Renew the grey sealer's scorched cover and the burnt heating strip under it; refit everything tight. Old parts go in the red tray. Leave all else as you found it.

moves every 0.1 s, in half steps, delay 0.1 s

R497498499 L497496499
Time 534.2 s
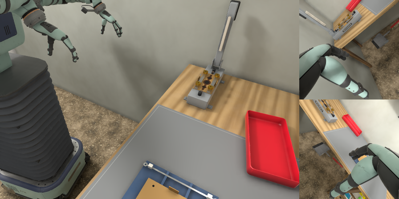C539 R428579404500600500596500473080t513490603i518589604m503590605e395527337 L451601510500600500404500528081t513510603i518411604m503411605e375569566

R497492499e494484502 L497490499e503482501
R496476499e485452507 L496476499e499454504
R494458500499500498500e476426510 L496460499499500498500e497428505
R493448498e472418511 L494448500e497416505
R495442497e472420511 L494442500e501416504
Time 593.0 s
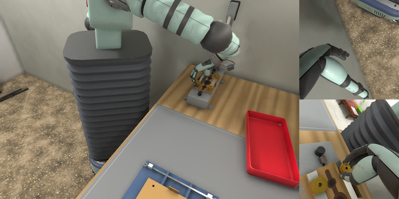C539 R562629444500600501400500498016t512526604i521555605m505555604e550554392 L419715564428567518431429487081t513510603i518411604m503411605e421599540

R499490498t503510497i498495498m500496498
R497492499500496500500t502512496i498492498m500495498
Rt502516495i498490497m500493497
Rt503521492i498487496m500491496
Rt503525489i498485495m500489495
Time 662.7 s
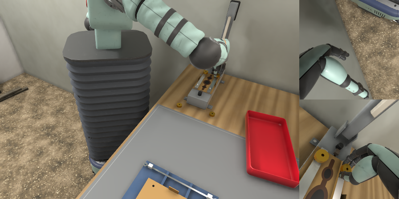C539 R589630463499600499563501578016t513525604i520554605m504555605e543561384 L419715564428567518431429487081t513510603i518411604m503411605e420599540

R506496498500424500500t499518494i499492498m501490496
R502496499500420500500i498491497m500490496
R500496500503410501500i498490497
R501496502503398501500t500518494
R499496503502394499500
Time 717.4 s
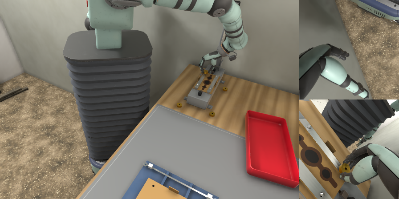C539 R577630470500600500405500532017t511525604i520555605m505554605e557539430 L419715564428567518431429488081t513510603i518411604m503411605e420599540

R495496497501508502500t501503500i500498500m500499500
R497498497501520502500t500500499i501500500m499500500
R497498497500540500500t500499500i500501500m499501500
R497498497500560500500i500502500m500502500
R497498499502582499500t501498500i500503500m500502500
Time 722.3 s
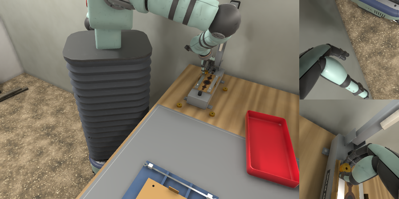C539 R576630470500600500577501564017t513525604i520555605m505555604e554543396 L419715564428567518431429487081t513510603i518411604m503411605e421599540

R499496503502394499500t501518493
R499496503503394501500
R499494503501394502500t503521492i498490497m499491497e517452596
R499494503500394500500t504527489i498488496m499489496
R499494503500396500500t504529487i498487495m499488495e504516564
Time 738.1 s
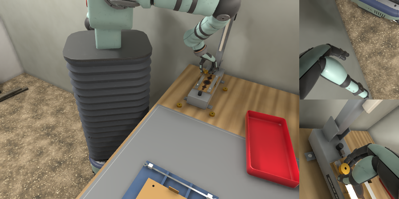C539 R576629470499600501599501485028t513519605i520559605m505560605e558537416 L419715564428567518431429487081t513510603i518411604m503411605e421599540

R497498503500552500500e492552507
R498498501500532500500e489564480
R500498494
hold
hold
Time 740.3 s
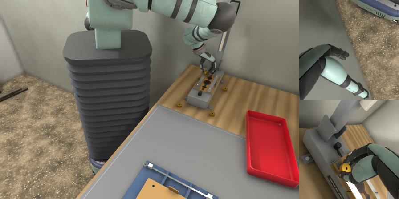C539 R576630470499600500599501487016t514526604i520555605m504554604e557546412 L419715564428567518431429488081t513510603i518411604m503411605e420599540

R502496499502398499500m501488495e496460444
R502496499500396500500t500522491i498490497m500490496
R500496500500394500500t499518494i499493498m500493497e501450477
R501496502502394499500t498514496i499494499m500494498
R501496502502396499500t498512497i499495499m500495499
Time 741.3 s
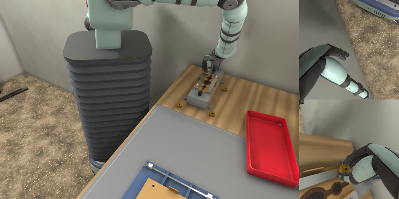C539 R576629470500600501466499594019t512523605i520555605m505554605e559529413 L419715564428567518431429487081t513510603i518411604m503411605e420599540

R498494501498396501500t500510497i500497499m500497498e500536563
R498494501500400500500t500515495i500494498m500494497
R498494501500414500500t501522492i499491497m500490496e493538555
R498494501500434500500t503528489i498487496m499486494
R498494501500462500500t504530487i498486495m499485493
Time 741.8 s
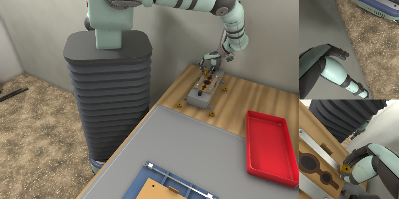C539 R576629470500600501409499543017t512525604i520554605m506555605e558537426 L419715564428567518431429488081t513510603i518411604m503411605e420599539

R498492501
Rt503527489i498488496m500486494
Rt503524491i497489497m499488496
Rt503520493i497491497m499490496
Rt502517495i498493498m499492497
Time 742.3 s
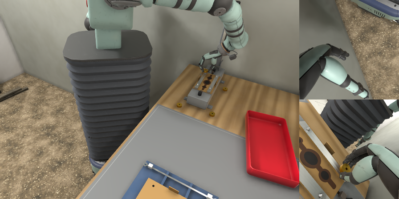C539 R576628470500600501405499532016t512526604i520554605m505555606e558538430 L419715564428567518431429487081t513510603i518411604m503411605e420599540

R498492501499502498500t502510497i499495498m500494497
R498476501499516498500t501509498i499496499m501495498
R496462499500536500500t501508498i499497499m501496498
R487472504501558502500t501511497i499495499m500494498
R477488514500574500500t501515495i499493498m500492497
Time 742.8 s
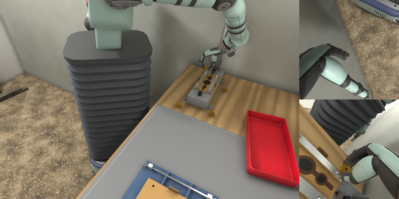C539 R576624471500600500413500550018t513524605i520555605m506555605e559533425 L419715564428567518431429488081t513510603i518411604m503411605e420599540

R471500520500584500500t501517495i499492498m499491497
R469504521501590502500t502518494i499491497
R467508521503590501500t502519493m499490496
R467510521502590499500t502518494
R472522518500586500500m500491496
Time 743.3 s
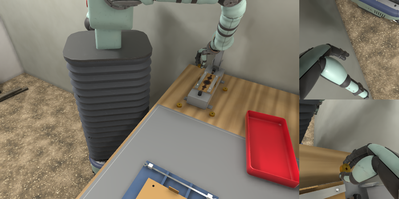C539 R568625476500600500476500597016t513525604i520555605m505555605e559526412 L419715564428567518431429487081t513510603i518411604m503411605e420599540

R477538514500580500500
R486558509500570500500
R492570503500558500500
R496562499499540498500
R497548499499526498500
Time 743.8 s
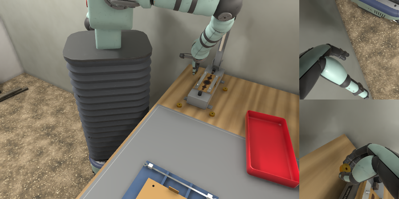C539 R564639479499600500540500592016t513525604i520555605m505554605e558536411 L419715564428567518431429487081t513510603i518411604m503411605e420599540

R497534499499514498500
R497524499
R498512501
hold
hold
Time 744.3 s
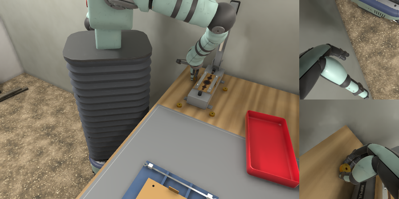C539 R564646479500600500548500588016t513525604i520554605m505554605e557546411 L419715564428567518431429487081t513510603i518411604m503411605e420599540

Rt500518494
Rt500514496i498493498m500493498
Rt500505499i499498499m500498499
Rt501500500i500501500m500501500
Rt501499500i501501500m500501500
Rt500498500i500502500m500502500
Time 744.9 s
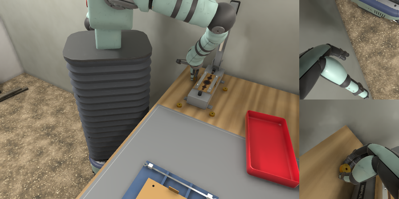C539 R564646479500600500548500588019t513524605i520556605m505555605e557546411 L419715564428567518431429487081t513510603i518411604m503411605e420599540

Rt500498500i500502500m500502500
Rt500494500i500505500m500505500
Rt500495500
Ri500502500
Rm501501500
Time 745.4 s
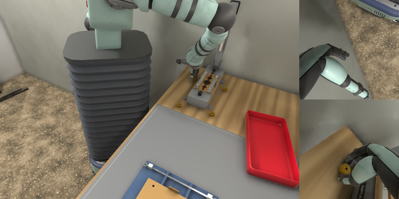C539 R564646479500600500548500588030t513518605i520561605m505561605e557546411 L419715564428567518431429487081t513510603i518411604m503411605e420599540

R497494499
R497476499
R499456498
R500452500
R500458500i500501501
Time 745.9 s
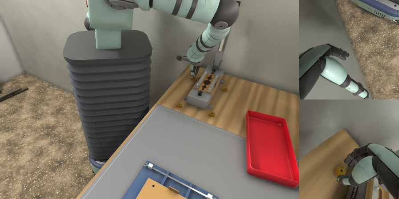C539 R564640479500600500548500588030t513517605i520560605m506561605e557542410 L419715564428567518431429487081t513510603i518411604m503411605e420599540

R497474499
hold
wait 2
R500496500i499501500
Rt499494501i498508501m499492495
Rt499484501i496518501m499479481
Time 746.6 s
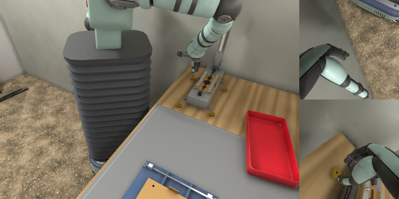C539 R564636479500600500548500588031t513517605i520562606m506561605e558537410 L419715564428567518431429487081t513510603i518411604m503411605e420599540

Rt500476499i495523498m499478468
Rt500478498i495519497m499485466
Rm500495477
Ri497505498m501499489
Rm501500495
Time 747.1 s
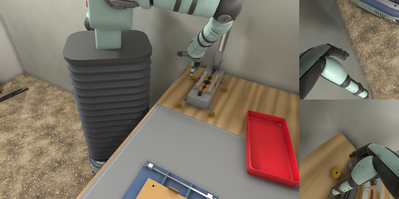C539 R564636479500600500548500588057t512492604i514588604m504537567e558537410 L419715564428567518431429487081t513510603i518411604m503411605e420599540

hold
Rt500501501i499499501
R499484498t501508500i500490499
R499462498t500513496i500483490
R501452496500508500500t500512494i500484488e502460499
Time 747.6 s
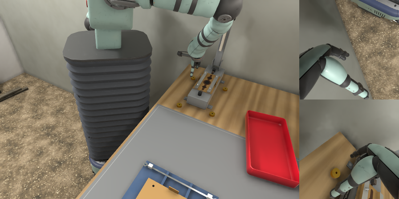C539 R564634479500600500548500588054t513493604i513582604m505537562e558534410 L419715564428567518431429487081t513510603i518411604m503411605e420599540

R500456494500518500500i500490489e501464496
R504470488500532500500t501502493i501490495e499484490
R508484480500546500500i501490499e497504486
R507494477500554500500i501492500e498516488
R509498476500556500500t499498488i501495500e499520496
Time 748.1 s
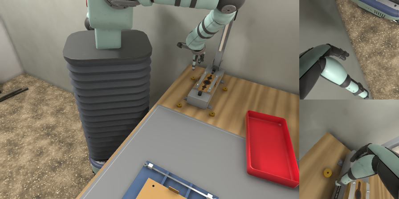C539 R565626477500600500567500574027t514510604i513563592m505537562e558530407 L419715564428567518431429487081t513510603i518411604m503411605e421599540

R509500476500556500500t500506492i501496499e499522498
R509496478500556500500t501510495e498522501
R508498479500556500500t501510497i500499500e499518504
R508498479499556498500t501505499e500518513
R508498479499556498500t500503499e501518515
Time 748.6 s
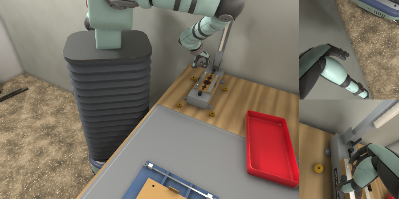C539 R568626470499600500596501529019t514515591i515557591m505537562e558535407 L419715564428567518431429487081t513510603i518411604m503411605e421599540

R509496478500556500500t500502500e501514515
R509498478500556500500t500504500e501510516
R509498476497556499500t500502500i500497499
R508504480497550499500t501508497i502491496m500500498
R506518485500540500500t500502499i500498499m500499500
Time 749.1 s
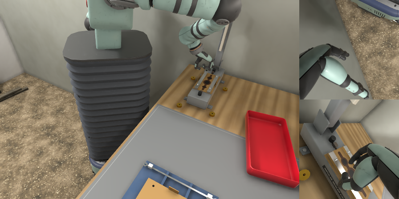C539 R571626464500600500597500476013t514520590i514557592m505537562e558539411 L419715564428567518431429487081t513510603i518411604m503411605e420599540

R503528491500524500500t500500501i499503501
R501532496500510500500i499505502m500500501
R499530498
R499524498
R497516499
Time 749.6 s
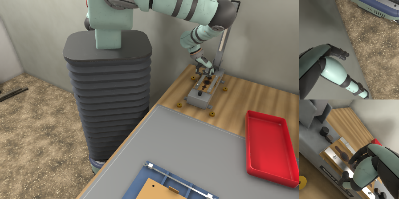C539 R572634462499600500590501456011t514522591i514556591m506537562e557545414 L419715564428567518431429487081t513510603i518411604m503411605e420599540

hold
hold
Rt501503500i500497501
Rt500505500i500496501
Ri500496501
Rt500503500i500495501
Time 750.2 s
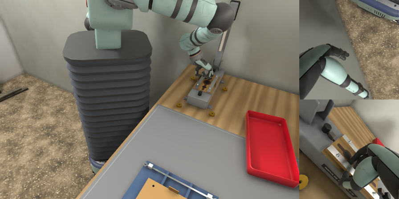C539 R572636462500600500590500457009t514524591i515554591m506537562e557547414 L419715564428567518431429487081t513510603i518411604m503411605e420599540

Rt500501500i500495500
R497500499t501505497i501493497m500500499
Rt503518489i504484489m500500497
Rt504527480i506477480
Rt505529478i507475478m500500497
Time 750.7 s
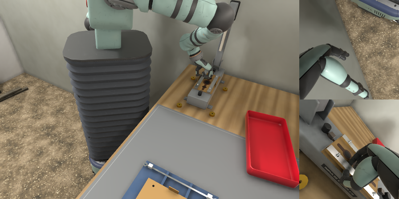C539 R572636462500600500590500456005t515526590i515551591m506537561e557547414 L419715564428567518431429487081t513510603i518411604m503411605e420599540

Rt505530476i507473476m500500497
hold
Rm500500497
hold
Ri507472475m499497497
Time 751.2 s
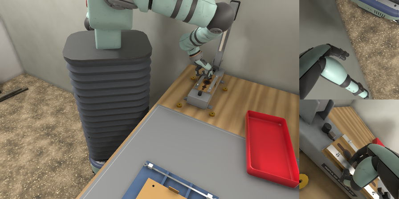C539 R572636462500600500590501457004t515528591i515552592m506537556e557547414 L419715564428567518431429487081t513510603i518411604m503411605e420599540

hold
hold
hold
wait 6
R500496500496500501500
R500492500492500503500
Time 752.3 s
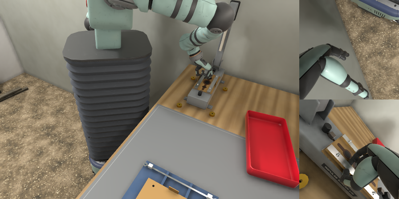C539 R572636462500600500590501457002t515528591i515552592m505534554e557547414 L419715564428567518431429487081t513510603i518411604m503411605e420599540

R500490500492500503500
R499488498495500504500
R497486499496500501500
R497486499496500501500
hold
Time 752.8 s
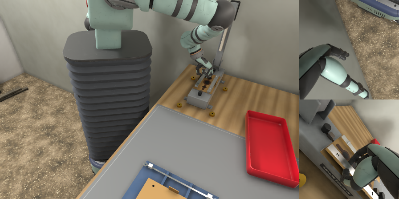C539 R572634462497600495590500457002t515528591i515552592m505534554e557545416 L419715564428567518431429487081t513510603i518411604m503411605e420599540

hold
hold
R500480500
R497466499
R491466497
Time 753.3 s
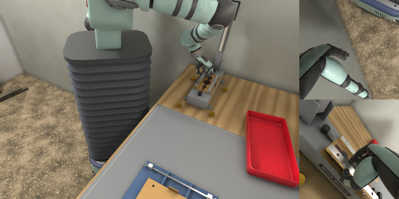C539 R572632462497600494590500457002t515528591i515552592m505534554e558544416 L419715564428567518431429487081t513510603i518411604m503411605e420599540

R478472499502500499500e500494487
R456484500504498501500e472588435
R439492495504498499500e426680398
R434498484503498497500e384706412
R423506479505500496500e363682444
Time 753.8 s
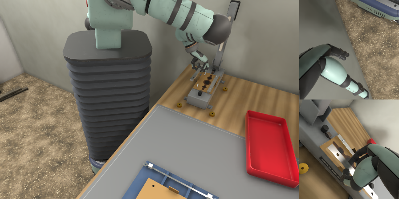C539 R563626462496600496591502458002t515528591i515552592m505534554e551560403 L419715565428567518431429488081t513510603i518411604m503411605e421599540

R427520482e378630469
R444540489503500495500e411578485
R465560497e445540493
R485574499e466524499
R495570497e473518503
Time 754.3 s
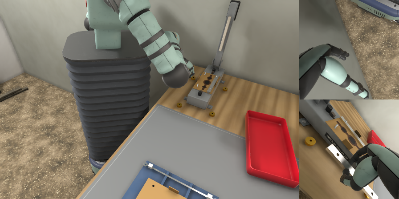C539 R547635459499600499591500458002t515528591i515552592m505534554e524590395 L419715564428567518431429487081t513510603i518411604m503411605e420599540

R499554498e478518503
R498536501e482514504
R499524498e486510503
R499514498
hold
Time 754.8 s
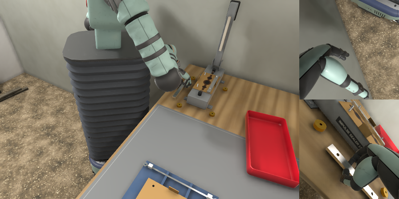C539 R547650459499600499591500458002t515528591i515552592m505534554e518594395 L419715564428567518431429487081t513510603i518411604m503411605e420599540

hold
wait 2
R500498500t503522484i505477484
Rt501507497i501492497
Rt500499500i500501500
Rt500499500i500502500
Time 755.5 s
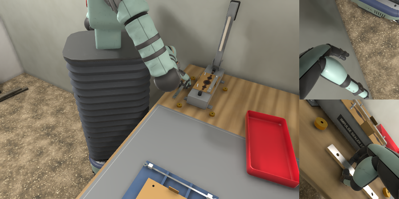C539 R547650459499600499591500458002t515528591i515551592m505534554e519594396 L419715564428567518431429487081t513510603i518411604m503411605e420599540

Rt500498500i500503500
Rt500498500i500503500
Rt500493500i500506500m500500502
Rt499495499i499505499m500501504
Rt499497499m501501505
